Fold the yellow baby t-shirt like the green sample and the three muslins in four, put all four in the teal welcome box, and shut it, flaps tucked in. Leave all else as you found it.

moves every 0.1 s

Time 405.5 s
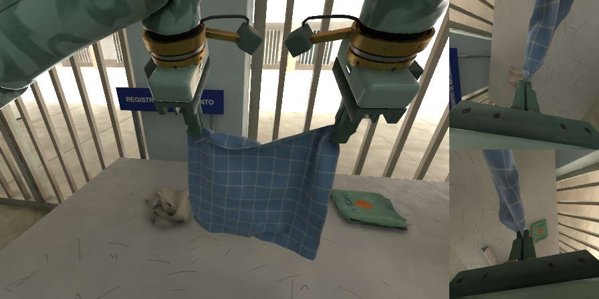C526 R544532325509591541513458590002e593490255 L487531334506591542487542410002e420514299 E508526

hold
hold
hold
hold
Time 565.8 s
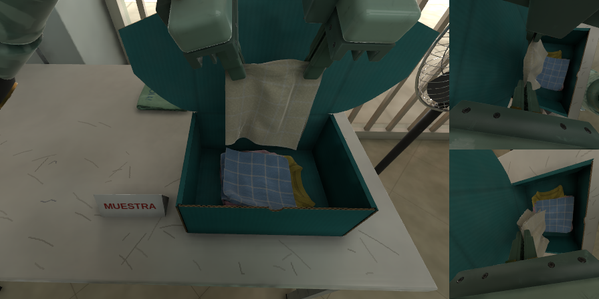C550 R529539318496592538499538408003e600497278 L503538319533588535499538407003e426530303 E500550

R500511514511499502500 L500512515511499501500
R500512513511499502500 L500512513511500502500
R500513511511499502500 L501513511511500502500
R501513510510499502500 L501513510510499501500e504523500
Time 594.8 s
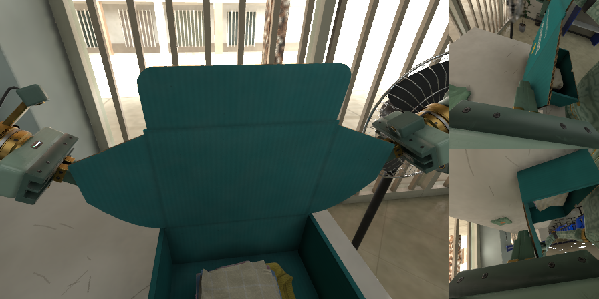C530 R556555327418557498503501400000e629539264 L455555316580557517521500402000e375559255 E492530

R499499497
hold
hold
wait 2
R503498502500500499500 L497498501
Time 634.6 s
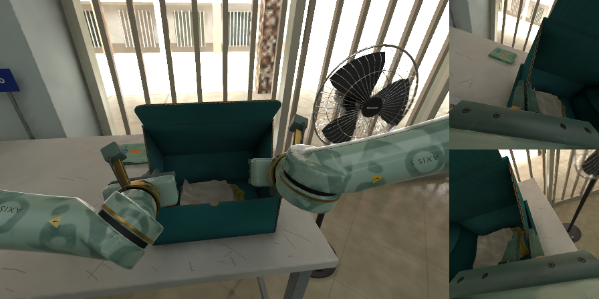C530 R523571349492554583600505506019e595518294 L459569345484531594598494519002e398536280 E492530

L498500498500503501500
R500499499 L498500498500503501500
R501493490 L498500499500503502500
R502485477500500501503 L498500499
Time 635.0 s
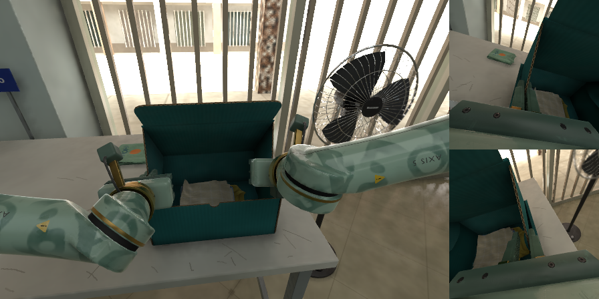C530 R523570348492555583600505506019e596518294 L458569344487530594599497514002e396536278 E492530

R502482474499499502500 L499500499499501501500
R503483479497499503500e510489488
R503487487494499505500
R503490494491499508503
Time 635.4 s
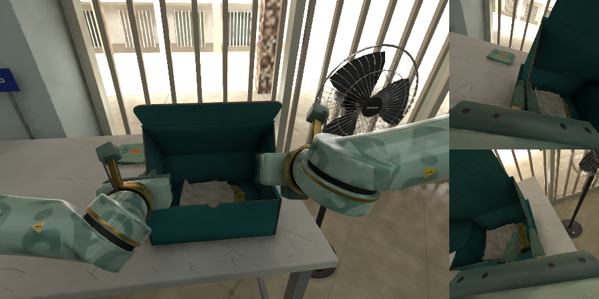C530 R524562339488558581599510508022e601514289 L457569344488531594599498513002e395535278 E492530

R504492498489498510500
R506493499489498511500
R507494499490498511500
R507495499490498510505
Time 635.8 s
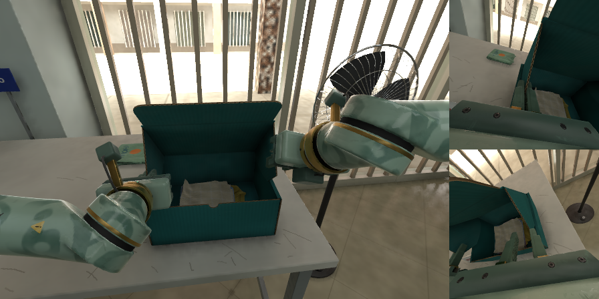C530 R526560338477566572596525507025e610519284 L457569344488531594599498513002e395535278 E492530

R507495499490498510500
R508495500489498511500
R508496500489498511500
R508495500490498511504
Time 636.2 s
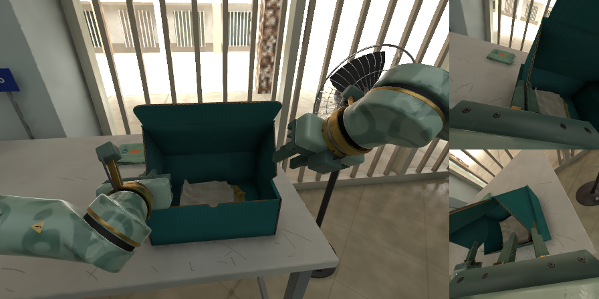C530 R530557338463572558590544504030e616524279 L457569344488531594599498514002e395535278 E492530

R508495500490498511500
R508496500490498511500
R508496500490498511500 L500500499500500500500
R507496500490497510504 L500501499
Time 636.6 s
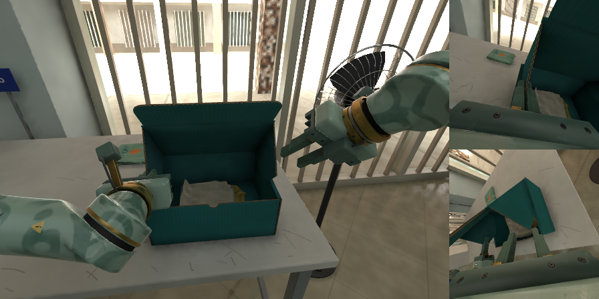C530 R533555338449572546581558499034e621529275 L457569344488531594599498513002e395535278 E492530

R506495500490497510500 L500501499501500500500
R505494500489498511500 L500502499
R503495500489498511500 L500501499501500500500
R502495500490498511500 L500502499
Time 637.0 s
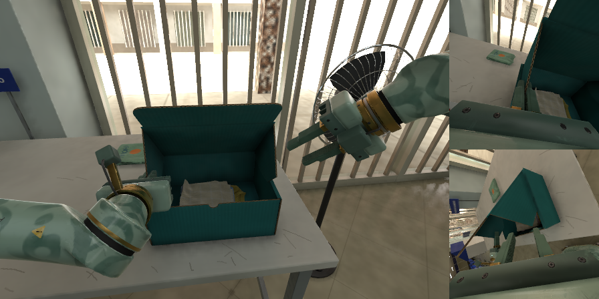C530 R535554338437570534572569492038e623532274 L457569344488529595599498513002e395536278 E492530

R501495499490498511500 L500502499501500500500
R501493500490498510503e500502501 L500502499501500500500
R500493501489498510500e498501503
R499493501489498511500e499503502 L500501499501500500500
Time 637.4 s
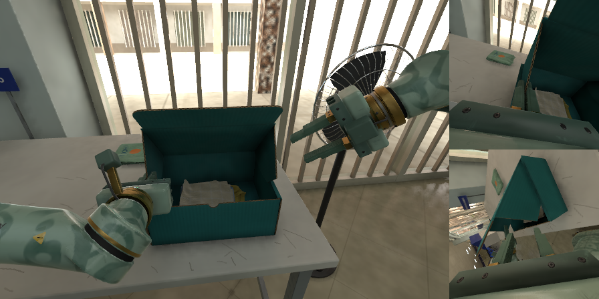C530 R535551339424562520559578482041e622533274 L457570344488527595599498513002e395537278 E492530

R499493500490498511500
R500493501490498510500 L500501499
R500493502490498510500 L500501499501500500500
R499493502490498511500 L500502499
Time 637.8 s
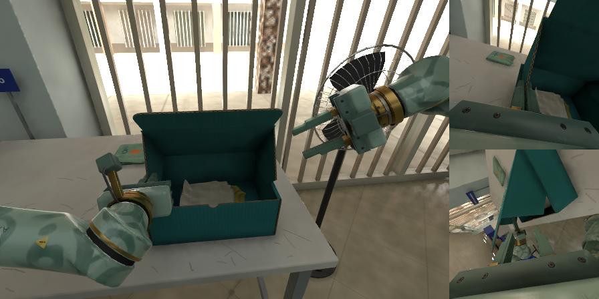C530 R535548340415551509547583470041e621536276 L457571344488526596599498513002e395539278 E492530

R499493503489498511500 L500501500501500500500
R499492503489498511500 L500502500
R499492503490498511500 L500502500501500500500
R499493504490498510500 L500502499501500500500
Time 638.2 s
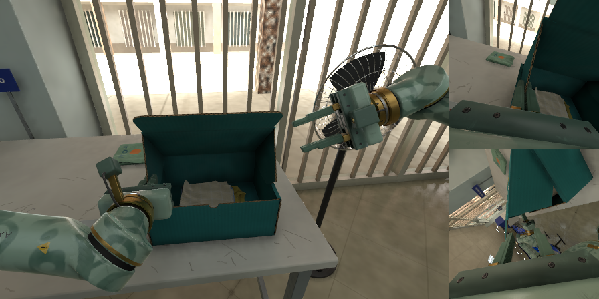C530 R535545341407537499534584458041e619538279 L457572344488524596599498513002e395540279 E492530

R499492504489498510500 L500501500501500500500
R499491504490498511500 L500501500
R499492504490498511500 L500501500
R499492504489498511500
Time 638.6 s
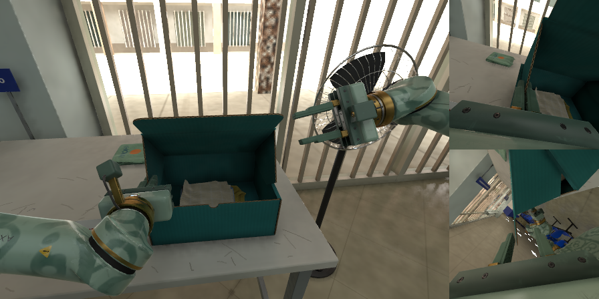C530 R535541343403521492522581446041e617541283 L457572344488523597599498513002e395540279 E492530

R499491505489498511500
R499492505490499510500 L500500500500500500500
R499493504492499509500
R500494503494499507500
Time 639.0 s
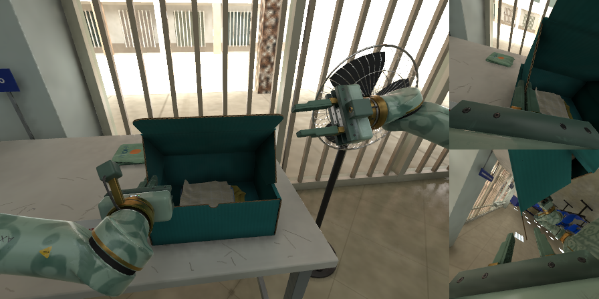C530 R534538345401504488511575435041e614544285 L457572344488523597599498513002e396540279 E492530

R500497501496499504500
hold
hold
R497498496500500500496
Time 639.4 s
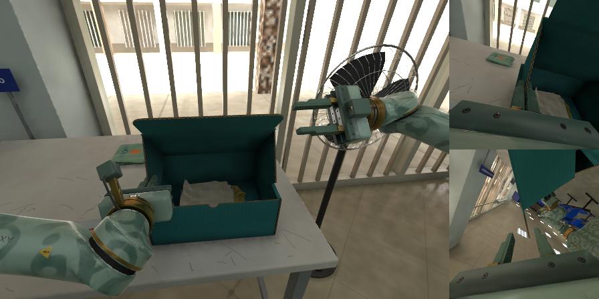C530 R534537346401500487509573432041e613545286 L457572344488523597599498513002e395541279 E492530

R495496492499501500490
R492495490
R490495489499501500496
R488496492
